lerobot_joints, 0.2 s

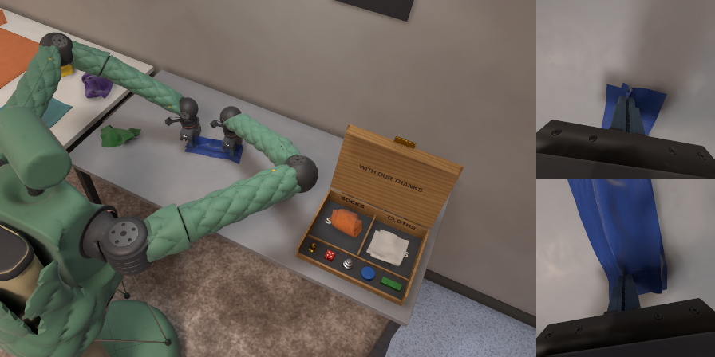R joints 93 40 -110 99 -91 72 139, 794 -182 814, 0 0 -100, 98 18 0, 2. L joints 104 20 -124 99 -80 59 -8, 759 -3 815, 0 0 -100, 98 17 0, 3. Torso joints 625. Base. Camera -353 -814 2258, 58 23 -78, 42 -91 4
{"right_j1.pos": 93.2, "right_j2.pos": 40.3, "right_j3.pos": -109.9, "right_j4.pos": 99.3, "right_j5.pos": -91.1, "right_j6.pos": 71.9, "right_j7.pos": 138.8, "right_grip.pos": 2, "left_j1.pos": 103.9, "left_j2.pos": 20.1, "left_j3.pos": -124.2, "left_j4.pos": 98.6, "left_j5.pos": -80.4, "left_j6.pos": 59.3, "left_j7.pos": -7.9, "left_grip.pos": 3, "t1.pos": 624.8, "forward.pos": 0.0, "left.pos": 0.0, "turn_left.pos": 0.0}

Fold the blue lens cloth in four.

{"right_j1.pos": 93.8, "right_j2.pos": 40.3, "right_j3.pos": -109.4, "right_j4.pos": 99.3, "right_j5.pos": -90.5, "right_j6.pos": 72.7, "right_j7.pos": 138.6, "right_grip.pos": 0, "left_j1.pos": 104.5, "left_j2.pos": 20.4, "left_j3.pos": -123.7, "left_j4.pos": 98.7, "left_j5.pos": -79.8, "left_j6.pos": 60.1, "left_j7.pos": -8.3, "left_grip.pos": 0, "t1.pos": 624.8, "forward.pos": 0.0, "left.pos": 0.0, "turn_left.pos": 0.0}
